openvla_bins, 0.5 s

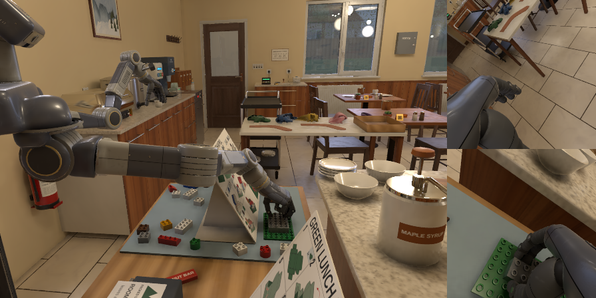R 185 225 1021, 4 92 40, 99 1 -12, 30, tips 15 24 124, 24 69 125, 6 69 125, -10 43 56, -22 42 51. L -332 -231 1468, 3 96 29, -55 25 -79, 96, tips 15 12 123, 21 -106 124, 4 -106 125, -13 -107 122, -28 -104 102. Base. Camera 548, -3 -96 -29

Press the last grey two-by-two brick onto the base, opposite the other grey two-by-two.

125 86 110 126 96 118 119 128 123 128 128 133 128 128 133 128 128 127 133 128 127 132 128 128 128 128 128 128 255 128 128 128 128 128 128 128 128 128 128 128 128 128 128 128 128 128 128
